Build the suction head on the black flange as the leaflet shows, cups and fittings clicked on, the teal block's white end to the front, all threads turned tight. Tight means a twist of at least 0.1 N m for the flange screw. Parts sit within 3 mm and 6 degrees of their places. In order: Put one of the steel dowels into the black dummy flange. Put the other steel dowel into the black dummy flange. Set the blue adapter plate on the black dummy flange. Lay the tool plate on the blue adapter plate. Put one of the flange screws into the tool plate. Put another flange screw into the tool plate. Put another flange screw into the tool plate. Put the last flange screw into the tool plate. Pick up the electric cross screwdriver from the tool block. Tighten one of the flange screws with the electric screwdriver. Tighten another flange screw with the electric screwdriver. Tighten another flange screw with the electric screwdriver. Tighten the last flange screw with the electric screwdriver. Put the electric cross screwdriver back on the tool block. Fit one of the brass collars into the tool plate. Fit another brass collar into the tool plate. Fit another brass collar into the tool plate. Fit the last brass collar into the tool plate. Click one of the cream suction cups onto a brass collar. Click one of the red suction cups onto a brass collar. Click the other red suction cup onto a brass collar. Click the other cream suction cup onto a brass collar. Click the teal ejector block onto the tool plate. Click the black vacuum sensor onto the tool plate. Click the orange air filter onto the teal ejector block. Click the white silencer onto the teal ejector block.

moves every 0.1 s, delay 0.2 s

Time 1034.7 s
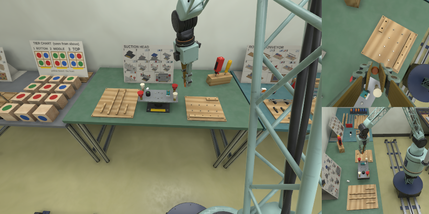C547 R533626415518598506536500407020e536468320

R455516507500493503500
R472522504500495503500
R488522502
R496515500501499502500
R500508500
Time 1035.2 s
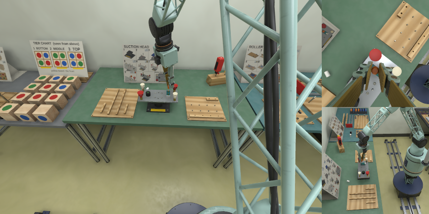C547 R514634418516598507546499411020e526474326

hold
hold
R499500500
hold
hold
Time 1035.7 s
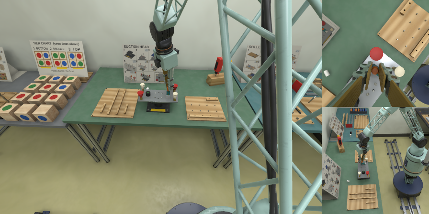C547 R514636418515598508546500411020e526474326

R500501500
R500503501
R499505501
R499505500
R500505500
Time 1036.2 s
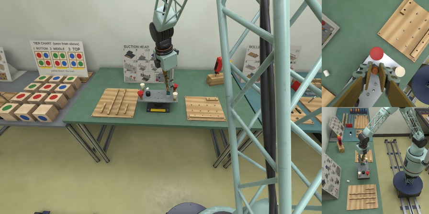C547 R513637418515599508546500411020e526475327

R500504500
R500505500
R500504500
R500504500
R500500500
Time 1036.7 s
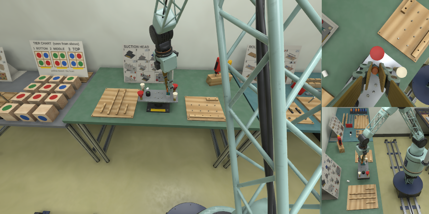C547 R513639418515599508546501411020e526475328

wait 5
R500501500
R500503500
R500505500
R500507500
R500510500
R500512500
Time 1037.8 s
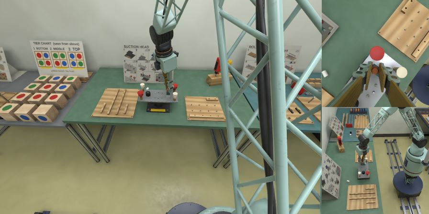C547 R513639418515598508546501411020e525476328

R500500500
hold
hold
hold
hold
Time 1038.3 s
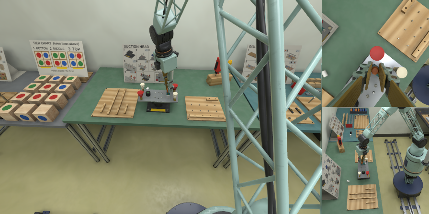C547 R513639418515598508546500411020e525475328

hold
hold
R500499500
R500498500
hold
hold
R500500500
hold
hold
hold
R500500500500500500512
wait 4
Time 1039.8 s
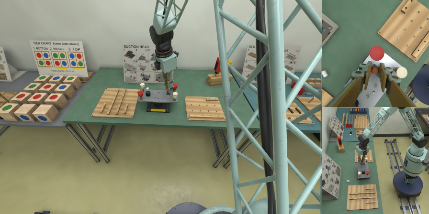C547 R513639418515598508546500411033e525476328

hold
R500497500
R500491500
R498484502499499500500
R494476506499498500500
R485475516498494501500
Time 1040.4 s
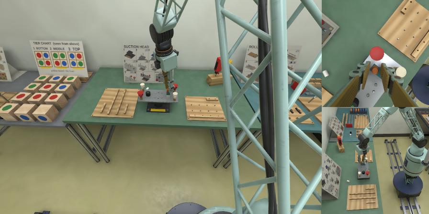C547 R513635418515599508547500411033e526474326

R471481530496487502500
R460491544494482503500
R454498550493479504500
R453500550494478505500
R452504551495478506500
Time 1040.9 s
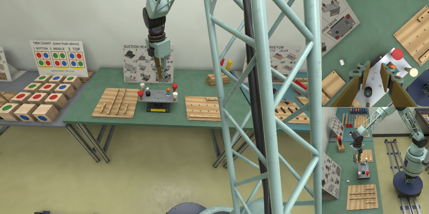C547 R497626435510599503567495426033e520483336

R454511549497478507500
R459526544498480508500
R468542534499484507500
R482557520501491505500
R493561508502496504500
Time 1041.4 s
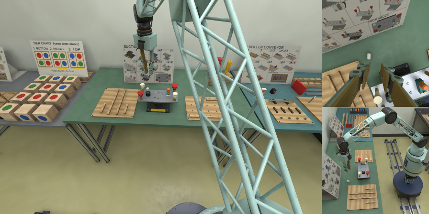C547 R475635458501600495589497455033e510509358

R499554502
R500543501
R500528499
R501516500
R501506500
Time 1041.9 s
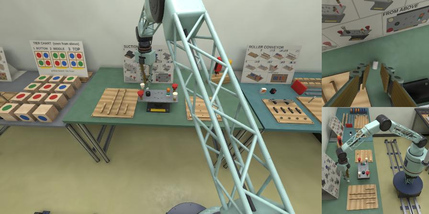C547 R473661460498600496591500458033e508520365

hold
hold
hold
R500504501500501499500
R500508500
